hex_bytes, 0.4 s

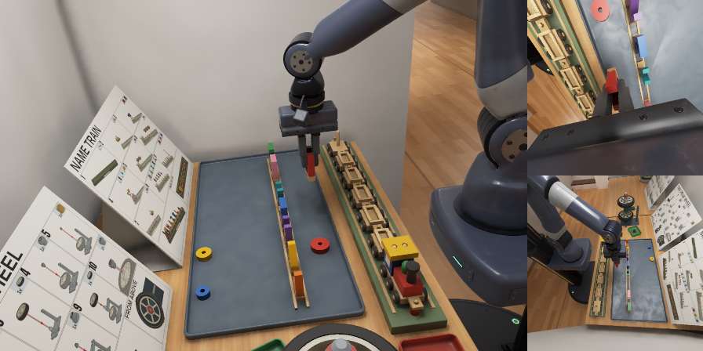R 49 456 791, -1 100 1, -100 -1 -8, 12. Base. Camera 601, -5 52 85, 99 10 0

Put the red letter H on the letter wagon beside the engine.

BCF56D8C5800800800F07800800800
